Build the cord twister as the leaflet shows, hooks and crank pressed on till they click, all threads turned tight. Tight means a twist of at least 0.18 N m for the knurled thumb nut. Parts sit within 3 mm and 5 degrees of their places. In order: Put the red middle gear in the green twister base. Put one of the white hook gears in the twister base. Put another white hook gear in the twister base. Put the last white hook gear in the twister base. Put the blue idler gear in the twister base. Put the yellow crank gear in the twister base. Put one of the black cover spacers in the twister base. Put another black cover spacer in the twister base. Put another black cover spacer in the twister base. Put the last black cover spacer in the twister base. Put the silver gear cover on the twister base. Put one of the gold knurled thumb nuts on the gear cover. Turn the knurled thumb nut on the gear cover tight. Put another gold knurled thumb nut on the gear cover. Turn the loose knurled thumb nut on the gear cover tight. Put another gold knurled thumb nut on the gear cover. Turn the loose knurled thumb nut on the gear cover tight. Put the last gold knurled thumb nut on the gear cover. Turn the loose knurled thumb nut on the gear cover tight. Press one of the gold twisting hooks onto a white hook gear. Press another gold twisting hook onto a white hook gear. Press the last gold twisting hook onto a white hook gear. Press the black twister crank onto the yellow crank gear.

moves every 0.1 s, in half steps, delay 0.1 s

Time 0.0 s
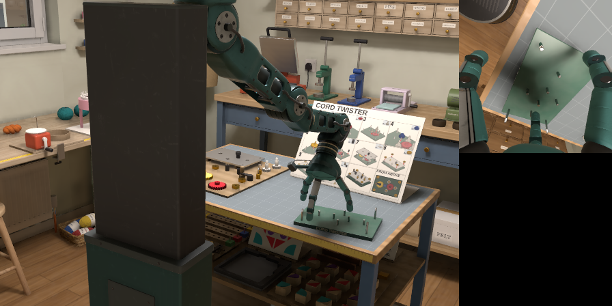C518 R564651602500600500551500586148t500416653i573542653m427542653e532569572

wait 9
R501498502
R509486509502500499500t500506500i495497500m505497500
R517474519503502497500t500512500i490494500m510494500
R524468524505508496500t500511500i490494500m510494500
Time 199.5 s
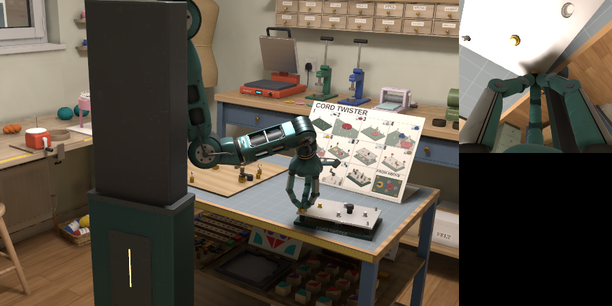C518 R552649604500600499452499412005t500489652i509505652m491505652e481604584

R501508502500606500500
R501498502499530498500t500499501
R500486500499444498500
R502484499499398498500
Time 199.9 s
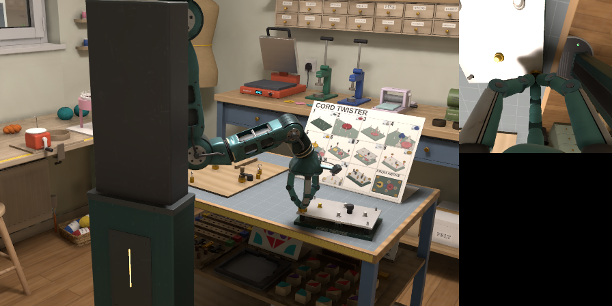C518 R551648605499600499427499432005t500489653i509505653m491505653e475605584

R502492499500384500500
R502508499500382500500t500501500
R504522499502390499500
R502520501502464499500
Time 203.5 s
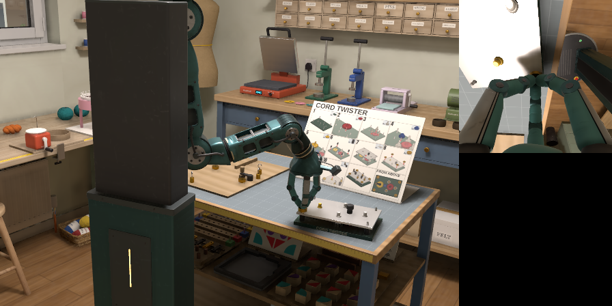C518 R552649605500600500409500458002t500491652i508504652m492505652e473605584

Rt500496502i503502502
Rt500496502m497502502
R500504500t500491502i507504502m493504502
R500496500t500484501i514508501m487507501
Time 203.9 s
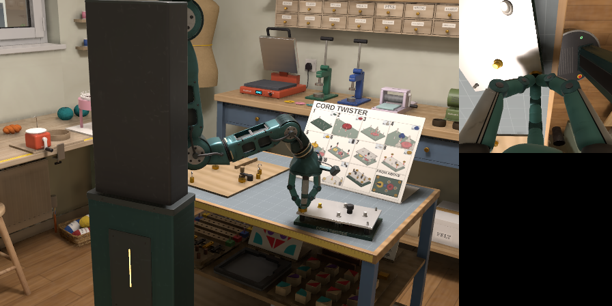C518 R552649605500600500409500459004t500489652i509505652m491505652e473605584

R502490499500488500500t500477500i520512500m481511500
R502490499500452500500t500488499i515509499
R499496498500420500500t500498500i505503500m495503500
R499500498500410500500t500504500i498499500m501499500
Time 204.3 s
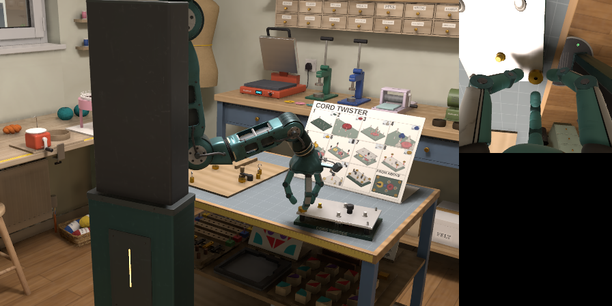C518 R551648604499600499427499431043t500471653i526515652m474515652e475605584

R502498499502408499500
R502498501502408499500
R502500501500408500500
R502504499500408500500
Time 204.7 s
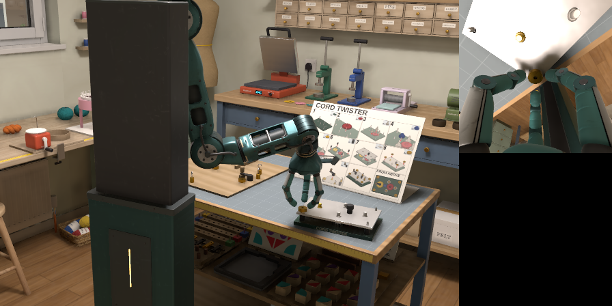C518 R551648604500600500480500402036t500474653i523513652m477513652e482604584

R502508499500424500500
R500514500500460500500
R498518501
R500516500
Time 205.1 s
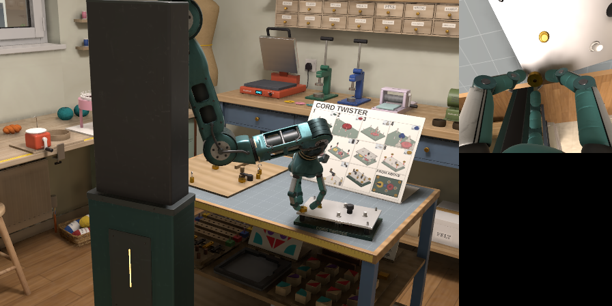C518 R552650604500600500524500403036t500474653i523513652m477513652e490601584

R500510500
hold
hold
hold
Rt500505500i496498500m504498500
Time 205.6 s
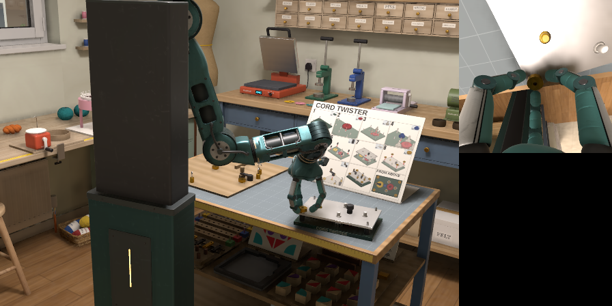C518 R552652604500600500524500403036t500474653i523513652m477513652e490602584

hold
Rt500505500i496498500m504498500
Rt500505500i496498500m504497500
Rt500505500i496498500m504498500
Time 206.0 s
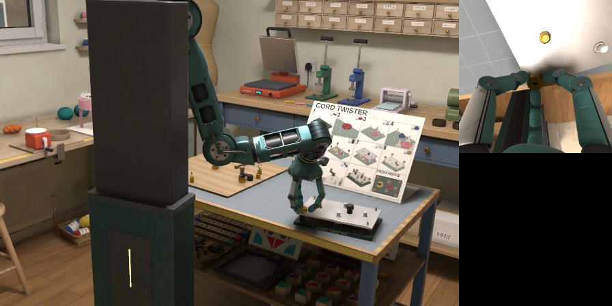C518 R552652604500600500524500403026t500479653i519511652m481511653e490602584

Rt500501500i496498500m501500500
Rt500500499i495497500
Rt500513494i486492493m515491492
Rt500525487i474485481m529483481
Rt500528484i470483476m532481476
R500500500500510500500i471483477m531482477
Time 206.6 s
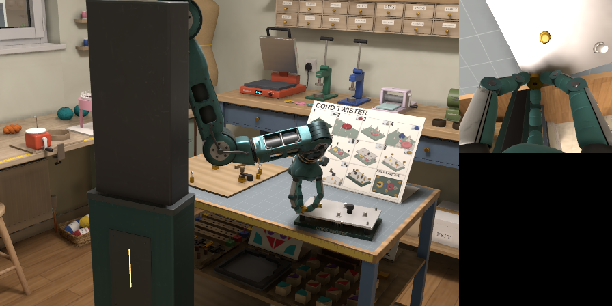C518 R552652604500600500524500403020t500482652i515509652m483510652e490602584

R500500500500538500500i471483478
R500500500500562500500t500529482i468481474m534480474
R500500500500570500500t500532479i464479469m537478469
R502500499500572500500t500535476i461477463m540477464
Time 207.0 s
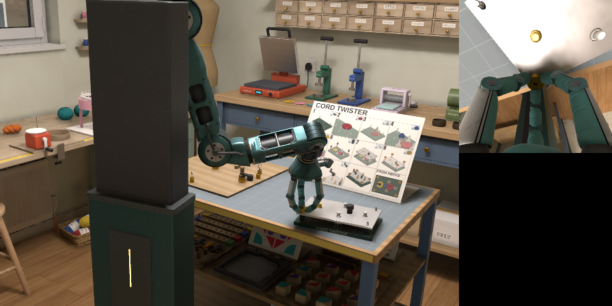C518 R552652605500600500498500400019t500482652i515509652m484509652e486603584

R501500498499572498500t500534477m539477465
R501498498499572498500
R501498498499572498500
R501498496499572498500
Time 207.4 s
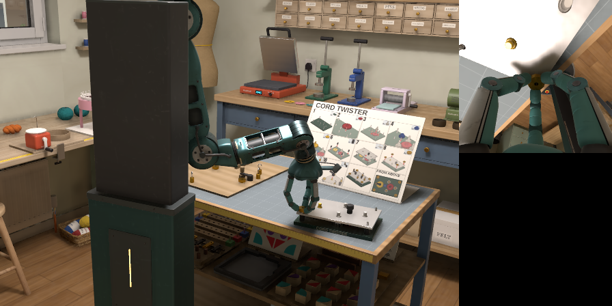C518 R552652605499600500447500415018t500484651i516509652m485509651e478604584

R499498496499572498500
R499498496499562498500
R499498496500534500500
R499498496500512500500
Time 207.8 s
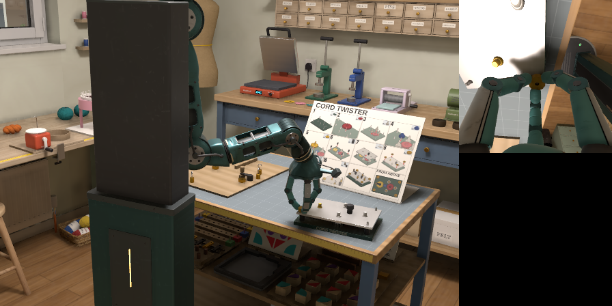C518 R552652605500600500411500454018t500484651i516509652m485509651e472605584

hold
hold
Rt500520489i472484481m527485482
Rt500504499i494497498m505497498
Rt500499500i501500500m499500500
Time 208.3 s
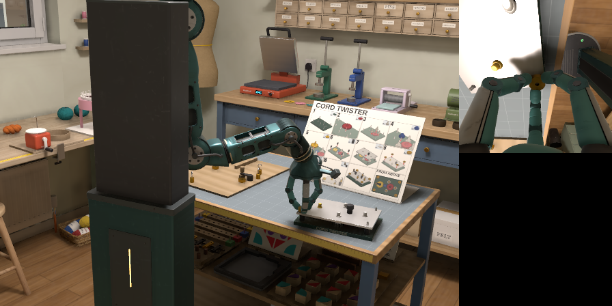C518 R552652605500600500411501455019t500484651i517510652m484509652e472605584

Rt500499500
Rt500499499i501501499m500500499
Rt500499499i502501500m499500499
Rt500494500i506503500m495503500
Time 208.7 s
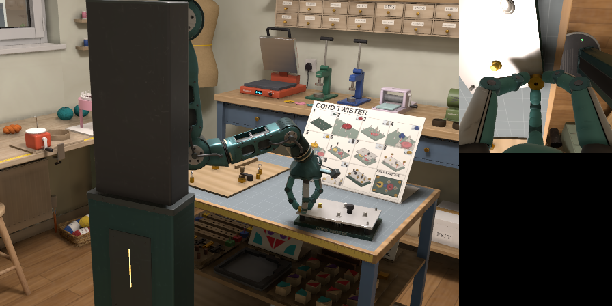C518 R552652605500600500410500456025t500481652i518511652m482511652e472605584

Rt500492500m494504500
Rm496503500
Rt500497500m498501500
R500494500
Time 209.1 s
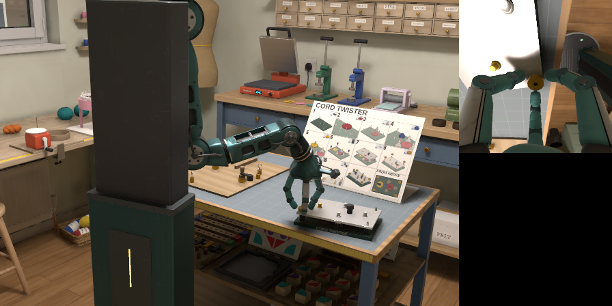C518 R552652604500600500410500456037t500473652i523513653m477514652e472605584

R498478501
R495458510500496500500
R483446532501486502500
R472448551501476502500
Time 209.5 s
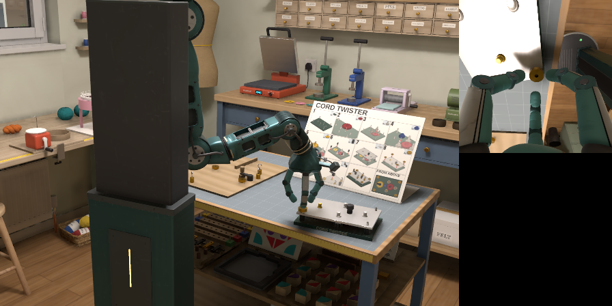C518 R550644608500600500413500452038t500473652i524514653m477514652e473605584

R463462564500468500500
R459480571500464500500
R458492574500464500500
R458496574501464502500
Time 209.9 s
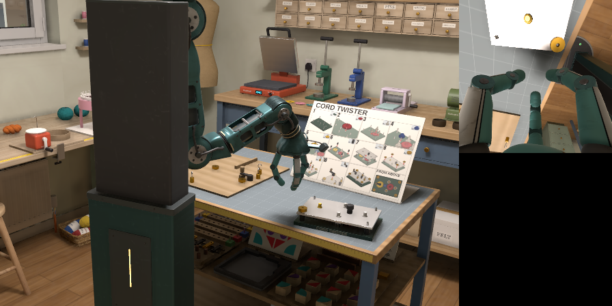C518 R542639620501600500425500433038t500473652i524514653m477514652e472605585

R459498571501462502500
R461498571501464502500
R460498573501464502500
R458498574502464501500
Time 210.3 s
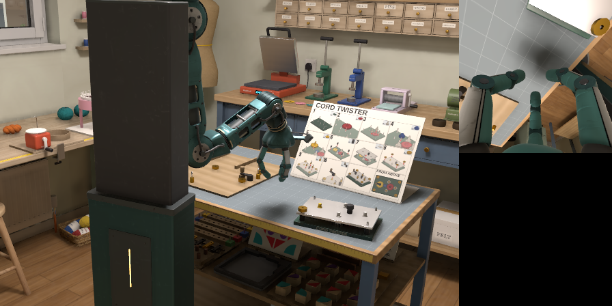C518 R532638638500600499450499413038t500473652i524514653m477514652e473605588

R458498576502464499500
R456498576500464500500
R455498579501464502500
R455498579502464501500
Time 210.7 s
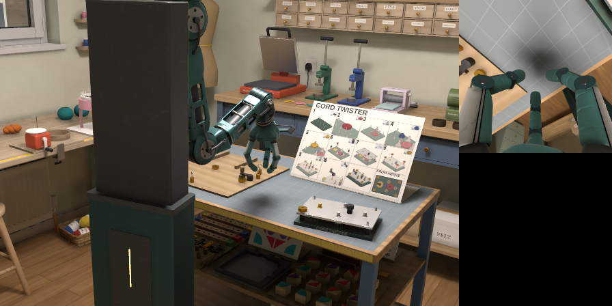C518 R523638653500600499472499404038t500473652i524514653m477514652e475604592

R454498581502464501500
R451498586500464500500
R450498589500464500500
R448498591502464501500
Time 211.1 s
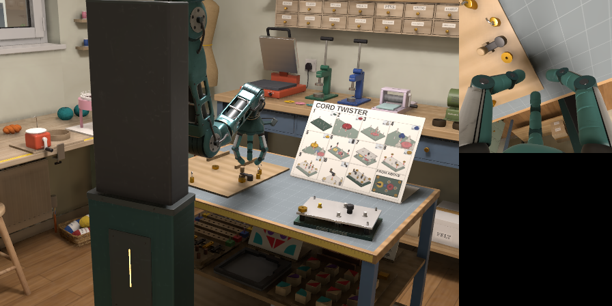C518 R511637674500600499504499400038t500473652i524514653m477514652e478602604

R446498592502466501500
R446498592501468502500
R448498591501468502500
R448496591502470501500
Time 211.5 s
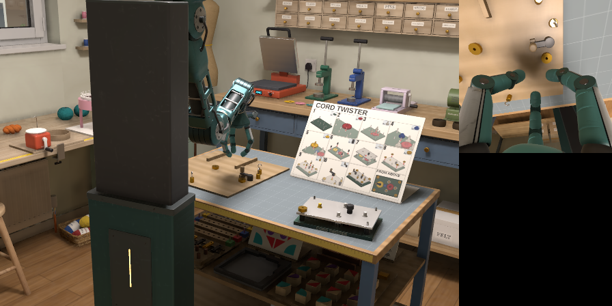C518 R501637691500600499526499403038t500473652i524514653m477514652e480598615

R448498591502472499500
R450498589502474499500
R455498579502476501500
R463498564502482501500
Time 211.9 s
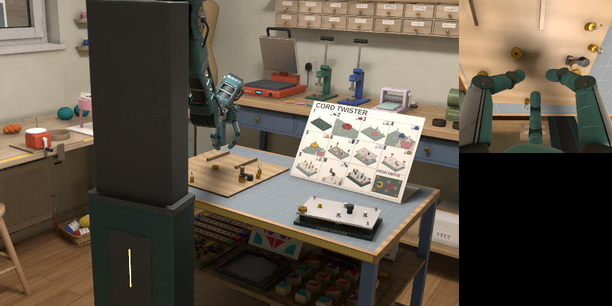C518 R488637713500600499548499412038t500473652i524514653m477514652e479586635

R474498544502488499500
R485500526500492500500
R495500510
hold
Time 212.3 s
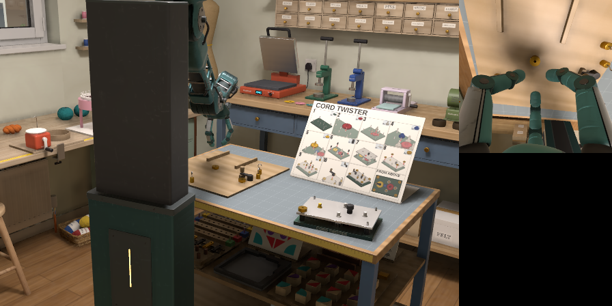C518 R484637720500600499553499415038t500473652i524514653m477514652e478581641

hold
R502502499
R500514500e499516498
R500532500e499534498
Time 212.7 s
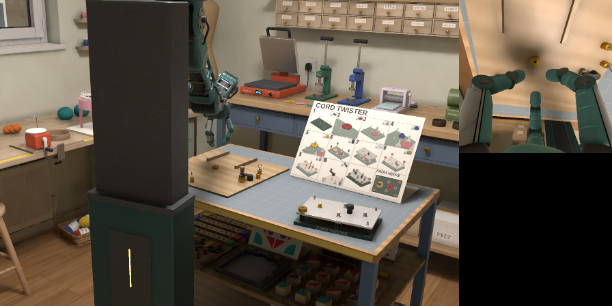C518 R484638720500600500553500415038t500473652i524514653m477514652e478582641

R500544500e499544498
R501542502e500544500
R500534500e500540500
R500520500e499524498
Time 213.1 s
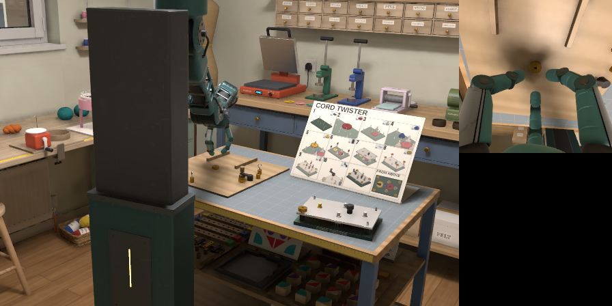C518 R484647720500600499553500415038t500473652i524514653m477514652e478592641

R500506500e499506498
hold
hold
hold
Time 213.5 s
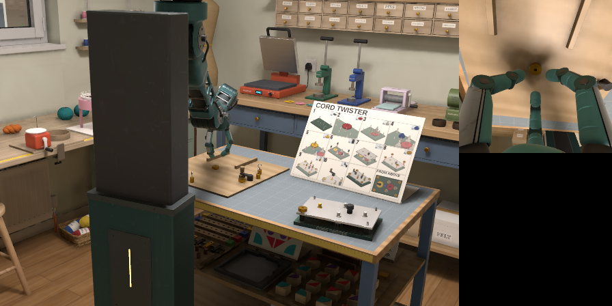C518 R484648720500600499553500415038t500473652i524514653m477514652e478592641

R502520499502500499500
R502540499
R499548498
R500546500
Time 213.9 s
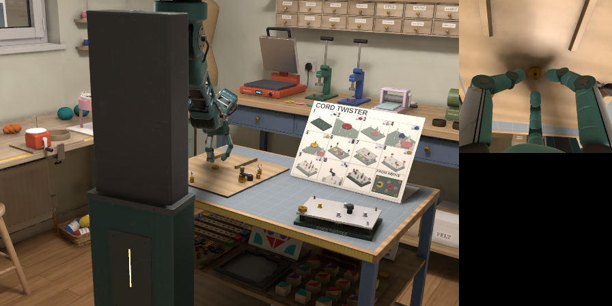C518 R484654720500600500553500415038t500473652i524514653m477514652e478593640

R500536500
R500522500
R500510500
hold
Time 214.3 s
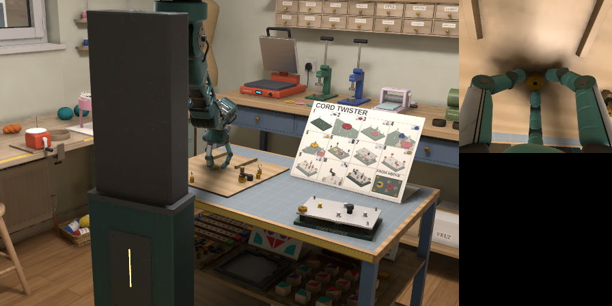C518 R484660720500600500553500415038t500473652i524514653m477514652e479592641

hold
Rt500502501i497499500m501499501
Rt500504501i496497500m503498501
Rt500504500m504498500
Rt500506500i495497500m505497500
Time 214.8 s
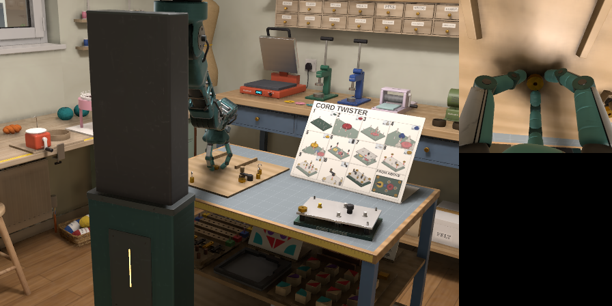C518 R484660720500600500553500415033t500476653i521512653m478513653e479592641

Rt500506500i495497500m505497500
Rt500505500m505497500
Rt500501500m505497500
Rt500504498i496497498m504498498
Rt500509496i489494494m510494494
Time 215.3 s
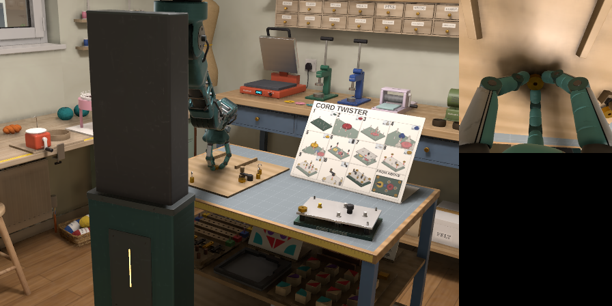C518 R484660720500600500553500415023t500480653i517510653m483510654e479592641

Rt500511495i487492493m512493493
R501496502
R500480500
R500460500i489493494
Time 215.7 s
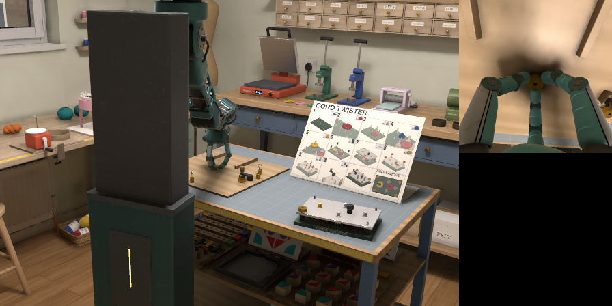C518 R484659720500600500553500415021t500482652i516509652m484509652e479593641

R505436494
R512418484
R531426459i488493494m512493494
R552444436t500512495i486492493m514492493
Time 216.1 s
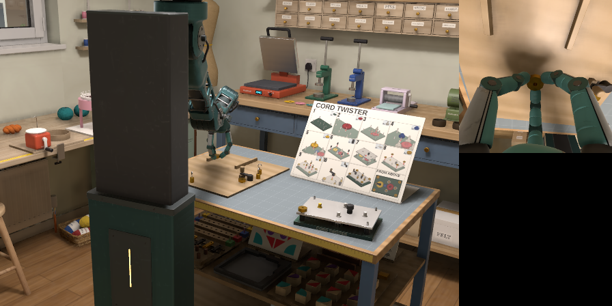C518 R486645717500600501553501415021t500482652i516509652m484509652e480596637

R562468422498498501500t500513494i485491492m515491492
R567486417i484490491m516490491
R568496414498502501500t500513494
R568500414
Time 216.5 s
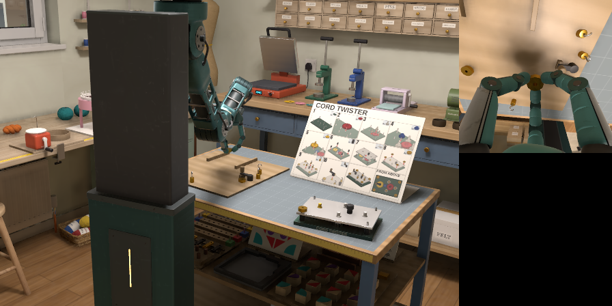C518 R500638700500600501554501416020t500482652i516509652m484509652e485602626

R568502414498504501500
R568502414498504501500
R569502416498506501500
R569500416498508501500
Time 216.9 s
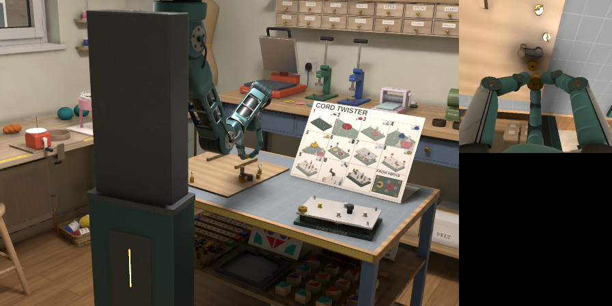C518 R515638682500600501551501414020t500482652i516509652m484509652e489606615

R569500416499508498500
R566500415499508498500
R566500415498510501500
R567500417498512501500
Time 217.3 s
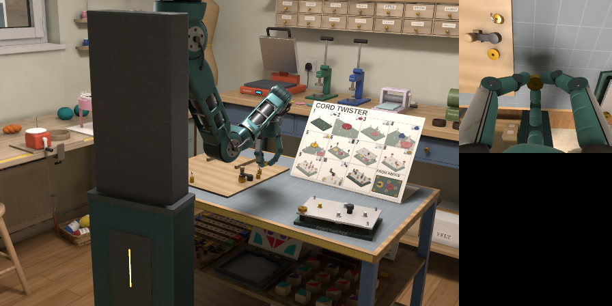C518 R530638663500600501545501411020t500482652i516509652m484509652e494608606

R569502416498514501500
R568502414498514501500
R569500416499518498500
R567498417499520498500
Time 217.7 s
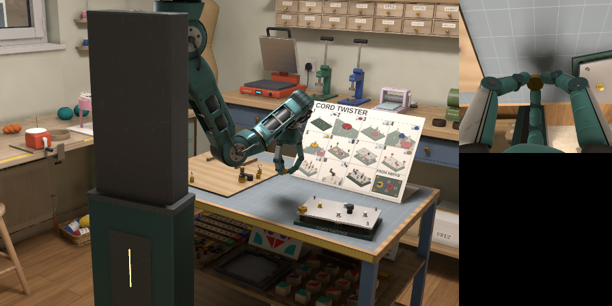C518 R546639644499600501535501407020t500482652i516509652m484509652e499608599

R567498417498520501500
R567500417498522501500
R568500414499520498500
R568500414499516498500
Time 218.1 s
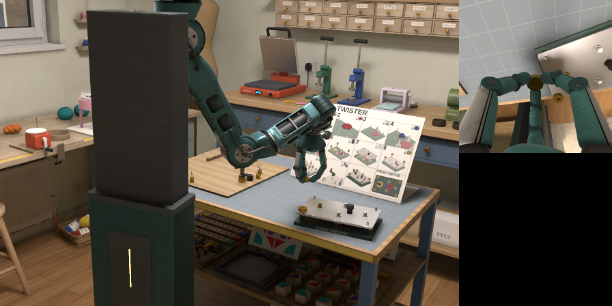C518 R561639626499600501520501402020t500482652i516509652m484509652e506605592

R566500415498512499500
R567500417498508499500
R567500417500504500500
R567500417500500500500
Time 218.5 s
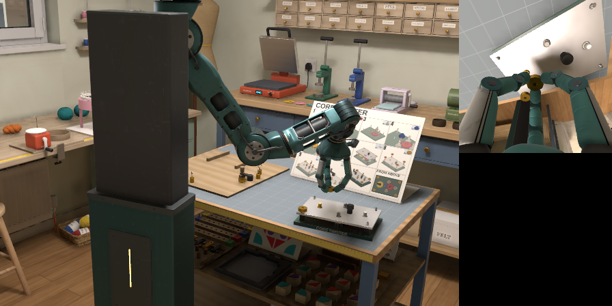C518 R576639607500600500512500401020t500482652i516509652m484509652e517599585

R569504416499494498500i485490492m516490491
R565512419499488498500
R554526431499488498500
R541538448498490501500
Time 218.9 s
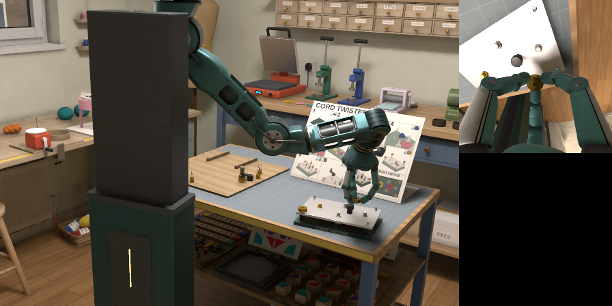C518 R591641589500600501517501401020t500482652i516509652m484509652e529587576

R521540473498492501500
R506534492
R500520500499498498500
hold
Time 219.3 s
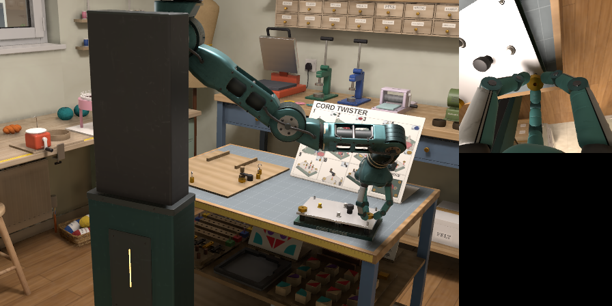C518 R595649584500600500522500402020t500482652i516509652m484509652e534581574

R498500501
hold
hold
R498502501
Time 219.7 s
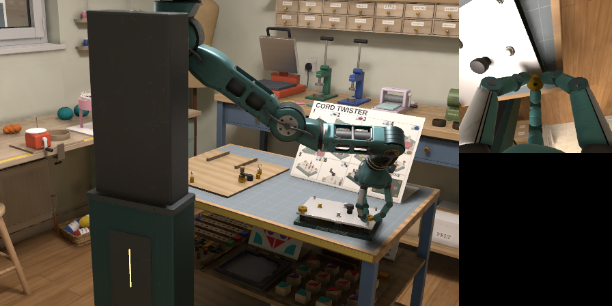C518 R595649584500600500522500402020t500482652i516509652m484509652e534582574

R498504499
R498506499
R498508501
R500510500
